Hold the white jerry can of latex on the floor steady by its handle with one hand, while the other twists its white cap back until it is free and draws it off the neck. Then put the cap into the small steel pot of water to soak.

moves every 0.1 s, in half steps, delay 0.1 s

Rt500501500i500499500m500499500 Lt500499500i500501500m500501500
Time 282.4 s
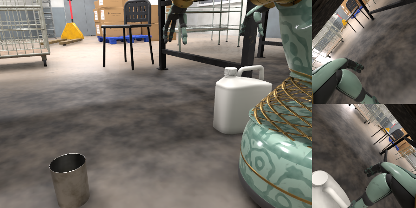C520 R594514492500600500455500589080t513490603i518589604m503590605e647438457 L516515440500600500545500410081t513510603i518411604m503410605e540429388

R504504501500500503500t500509501i500491501m500491500 L509502505500508500500t500491501i500509501m500509500
R510510504497500509500t500511501i500487501m500488500 L520506514500520500500t500489501i500512501m500512500
R520516505493502513500t500515501i500486501m500488500 L536512526500536500500t500492501i500507501m500511500
R529522508491502519500t500512500i500488500m500488500 L551516537500550500500t500495500i500504500m500505500
R533524512491502521500t500512500i500490500m500488500 L559516542500558500500t500495500i500503500m500501500
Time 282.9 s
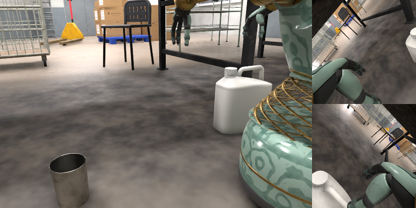C520 R596517493493600497456500590061t513503605i518575606m503577605e651440458 L522517444500600499526499403066t513500605i518421606m504422605e537430388

R533526512489502523500t500506500i500497500m500497500 L561516543503560500500t500484500i500510500m500503500
R534524510489502523500t501521497i500487498m500493499 L561514543503560500500t500495500i500502500
R534524510491502521500t500504500i500497500m500498500 L561514543500560500500t500503500i500498500m500501500
R534524510491502521500t501517497i500487498m500491499 L561514543500560500500m500499500
R533524512489502523500t500492501i500505501m500499501 L561516543501560499500
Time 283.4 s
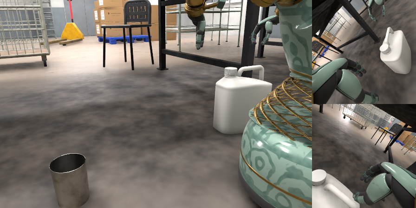C520 R605524496471595487458499591033t513519604i518562605m503567605e668451461 L538521456499600499470499405057t513494605i518425606m504425605e524438394

R533524512491504521500 L561518543501560499500
R531528510489504520500m500503500 L561518543501560499500
R530530509489502520500i500503500 L561518543501560499500
R530530509491502521500 L559520542501560499500
R527530509491502521500 L559524542501558499500
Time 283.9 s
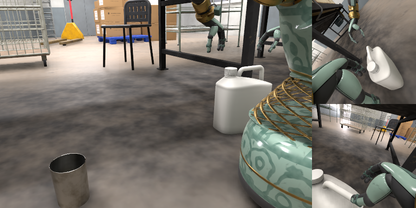C520 R613531499452585479460499592041t513512605i518567606m503567605e676459460 L555526468499600500424499435062t513498605i518423606m504424605e516456408

R523534508489502523500 L558528541500558500500
R516538504491502521500e496536519 L556532539500560500500
R510540501491502519500 L554536539501560499500
R503534497493502513500 L548538534501542499500
R498526496 L536540526501518499500
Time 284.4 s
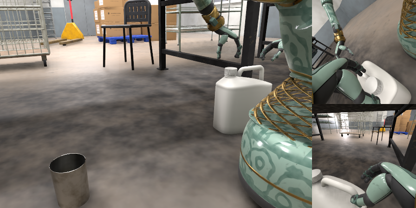C520 R617541500436572473461500592042t513512605i518567606m503567605e676468464 L570534479500600499401500485062t513498605i518423606m504424605e528475428

R496514496500500503500 L522528515
L509512505
R499500499
hold
hold
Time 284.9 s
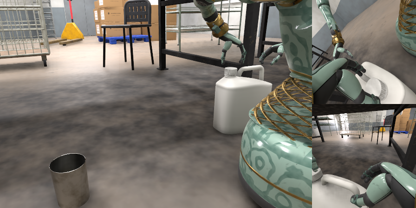C520 R616544500434570473462500592042t513512605i518567606m503567605e677472465 L574539482500600500401500489062t513498605i518423606m504424605e537482432

hold
hold
R501498496 L497498497
hold
hold
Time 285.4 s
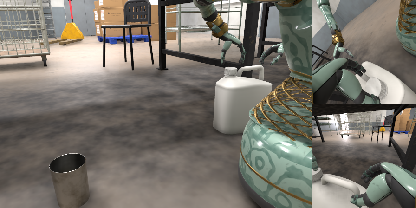C520 R617544500434570473462500592042t513512605i518567606m503567605e677472465 L574539482500600500401500489062t513498605i518423606m504424605e536481432

R499498499t500502500i500499500 L500502497m500501500
R493506499t500504499i500498499m500499500 L499510499t500499500
R487516496t500509499i500494499m500498500 L500518500t500493500i500503500m500502500
R481522493t500503500i500498500m500499500 L500526500t500499500i500499500m500501500
R479524491t500507499i500496500m500498500 L500532500t500494500i500504500m500503500
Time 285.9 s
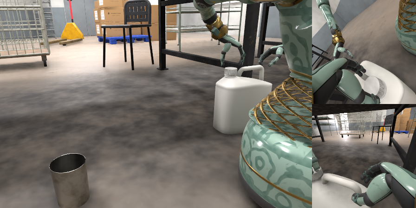C520 R615546499434570473462500592034t513517604i518563605m503566605e676474465 L574542482500600500401500489058t513495605i518425606m504425605e537483433

R481522491t500502500i500496500m500495500 L500528500t500498500i500502500m500503500
R486516492t500503500i500496500 L499520499t500496500i500504500m500505500
R491508495i500496500m500496500 L500510497t500497500i500504500m500505500
R497502497t499502500i500496500m500496500 Lt500497500m500505500
Rt499502500i500496500m500496500 Lt500496500i500504500m500505500
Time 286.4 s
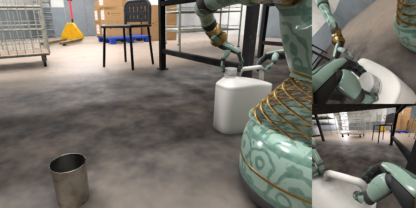C520 R611550498434570473462500592026t513521604i518558605m504561605e676479466 L574548483500600500401500489049t513491605i518429606m504430605e539487433

Rt500503500i500496500m500496500 Lt500496500i500504500m500505500
Ri500501500m500496500 Li500504500m500501500
Rt500503500m500496500 Lt500501500i500505500
Rt500503500m500501500 Li500505500
Rm500501500 Lt500496499i500502499m500502499
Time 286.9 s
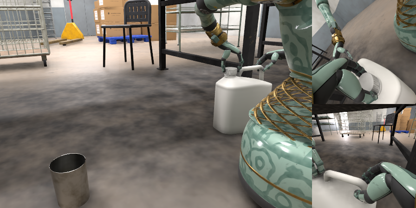C520 R611550498434570473462500592020t513524604i518557605m504556605e676479466 L574548483500600500401500489044t513490605i518434606m504432606e539487433

Rt500503500 Lt501489499i500506499m500504499
Rt500503500 Lt501483497i500510498m500506498
Lm500506499
Rt500503500 Lt501484497i499512498m500508499
hold
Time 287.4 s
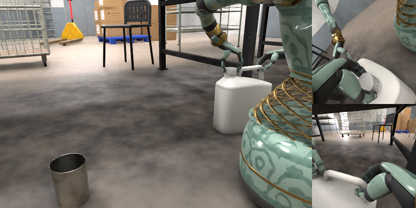C520 R611550498434570473462500592017t513528604i518558605m503558605e676479466 L574548483500600500401500489041t513487604i518435605m503433605e539487433

Rt500503500 L501498496
hold
Rt500503500
hold
Rt500503500
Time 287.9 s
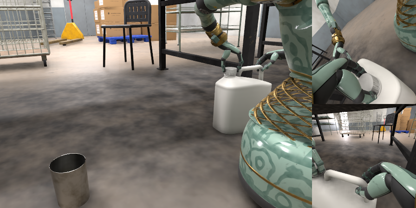C520 R611550498434570473462500592015t513531604i518558605m503559606e676479466 L574548483500600500401500489040t512488604i517436605m503434605e538487433

Rt501508496i500493498m500495498 Lt503472493i500517496m501510497
Rt502522489i499483495m500490496 Lt505459485i500525492m501515495e510488504
Rt505532479i499474490m500484494 Lt506458484i500526492e517478508
Rt505533478i499474489 Lt506457483i500527491m501516495e520478508
Rt505532479m501484494 Le519482507
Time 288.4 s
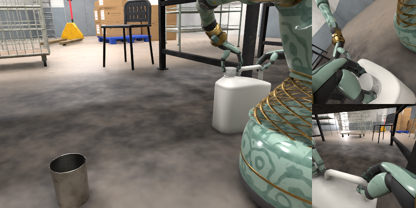C520 R610551498434570473461500592009t513535603i519557605m503558605e676480466 L574548483500600500401500488039t512487604i518437605m503435605e540484434

Re496500502 Le521486506
Le530484506
Rm500485494 Le527490506
Le521496504
L503500494500496500500
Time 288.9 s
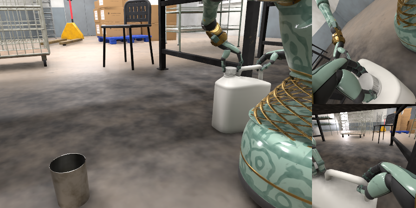C520 R610550498434570473461500592009t513535603i517556605m504558605e676480466 L574547483500600500401500488038t512487604i520437605m503435605e545479435

L500500494500486500500
L500500494500470500500
L501500496500452497500
L501500496500430497500t510457482m500518495e488452486
L501500496500412500500
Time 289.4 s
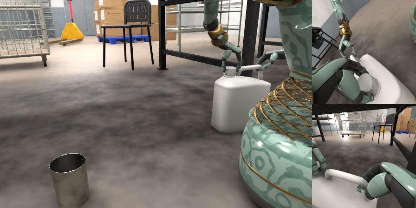C520 R610550498434570473461499592009t513536603i517556605m504558605e676480466 L574547483500600500408500461038t504486604i521439605m505433605e544472434

L500500497500402500500t520458483m499520494
L497498500500398500500t526459483
L496498499500394500500t526460483i495519493m498523493
L491498497500394500500t504477488i498512495m498529493
L481498496501392501500t499487494e530506509
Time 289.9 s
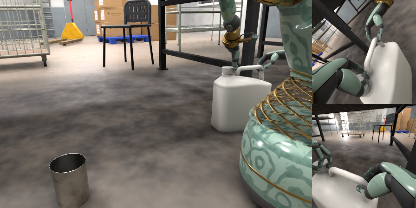C520 R611551498434570473462500592008t514535603i516556605m504557605e676480466 L577547483501600500464500407006t518458596i519453601m508427606e545463432

R500498497 L497500497500512500500i499515493e497504500
R504502498 Lt500488493i498516493m493530492
R501500499500500500500 Lt501486491i497517492m495528491
L491502497501498501500t501485491
Lt502485491i499518491
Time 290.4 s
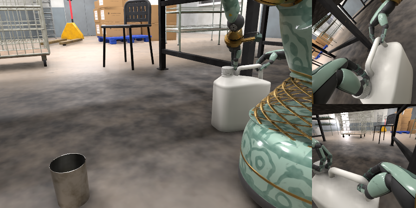C520 R609551497435570472460499592005t514538602i516554604m504556605e676480467 L577547483502600500476500403001t515456597i518453603m507433607e546463432

Rt504524486i501482493m500489496 L493502496t502485491m497526492
Rt501509496i500493498m500496499 L493502496499498504500t500496498i498509496m497520494
R506498500t500499500i500501500m500501500 L490502496500498506500t498520507i499489503m496503498
Rt500497500i499502500m500502500 L490500496t498541508i501471503m498490498
R504496498t500496500i499502500m500503499 L490498496t498541507i501469502m498489498
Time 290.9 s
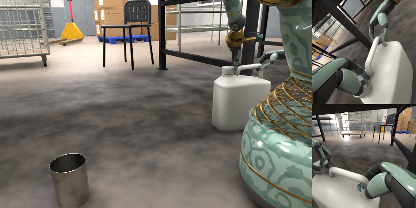C520 R610551498434570473461499592007t514538602i516557604m505558605e676480466 L578547483500600501475501403013t514463600i518449604m508427607e547463432

R506490500t500495501i500502500m500503500 L491486497t499530502i500477500m497495498
R510484501t499481502i501511500m500511500 L493474499t499514499m495502499
R516478504t499477502i502514500m499509500 L493464502501496501500m493506499
R520476505t499480502i502514500m499504500 L496466502m493510499
R519480507t499489501i501503500 L501480501m496505500
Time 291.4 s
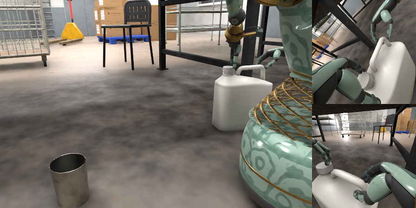C520 R613547499434570473461499592037t513519604i517570605m504568605e677477466 L576541482499600500477500403068t512500605i518420606m505418604e549458430

R519484507i501496500 Lm499501501
R513490504t500499500i500492500
L501500499
R499498499
hold
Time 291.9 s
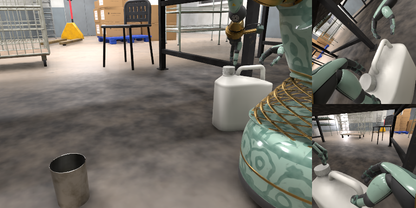C520 R616545500434570473461500592042t513512604i518567605m504566605e677473465 L577540483499600500477500403068t512501605i518420606m503420605e551455429

L497500497
hold
R497498497
R496498499
hold
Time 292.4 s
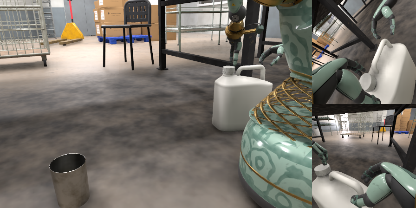C520 R616544500434570473461499592042t513512604i518566605m504566605e677473465 L577540483499600500477500403068t512501605i518420606m503420605e550455429

hold
hold
R503500500500504500500t500502500i500499500 L499500501500510500500t500496500i500504500m500505500
R503502503500506500500t500507499i500496500m500498500 L496500507500518500500
R504504504500508500500t500503500i500499500m500499500 L493502510500526500500m500505500
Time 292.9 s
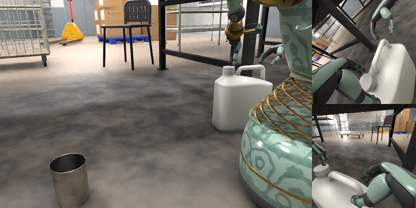C520 R616545500434570474463500593041t513513604i517566605m504566605e677474465 L576540483499600500472500404064t512499605i518422606m503422605e550456429

R504506504500508500500t500508499i500494500m500497500 L493502513500532500500t500497500i500504500m500503500
R499510501500510500500t500498500i500501500m500499500 L493502513500534500500i500501500m500501500
R496510499500510500500 L492502512500534500500t501492500i499505500m500503500
R493508496500510500500 L492504512500534500500t501500500i499500500m500501500
R493508496501508499500 L492506512503534500500t500494500i500505500m500503500
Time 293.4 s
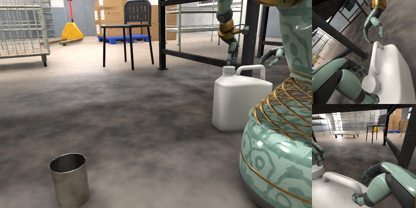C520 R616547501432570479471500596036t513515604i518564605m504564605e680478463 L574541487499600500445499417053t513493605i518427606m503427605e551458431

R493508496501508499500 L493508510503534500500t500502500i500499500m500499500
R493508496500506500500 L495510509500534500500m500499500
R491508495 L496518504499530501500
R489506495500502500500t500503500i500496500m500497500 L497522503500524500500t500497500i500503500m500505500
R490506496t500504500m500496500 L499524501t500497500
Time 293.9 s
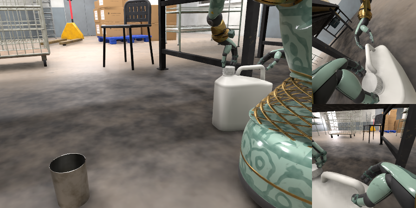C520 R614550501431570483476500597037t513514604i518565605m504564605e683484460 L573544490499600500422499437054t513494605i517427606m503427605e550467434

R493504496i500496500m500496500 L499520499i500499500
Rt500504500i500496500m500496500 L499512499500500500500t500497500m501500500
Ri500496500m500496500
Rt500503500i500496500m500496500 Lt500497500
Rt500503500i500496500m500496500 Lt500497500i500499500
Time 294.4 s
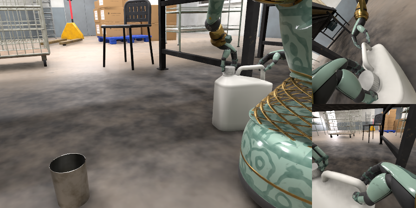C520 R613551500431570483476500597026t513519604i517558605m504558605e681484462 L573548490500600500420500440049t513489605i518427606m504429605e549472435

Ri500496500m500496500 Lt500496500
R499498499t500503500i500496500m500496500 Li500499500
Rt500503500i500496500m500496500 Lt500496500i500498500
Rt500503500i500496500m500496500 Lt500496500
Rt500503500i500496500m500501500 Lt500496500
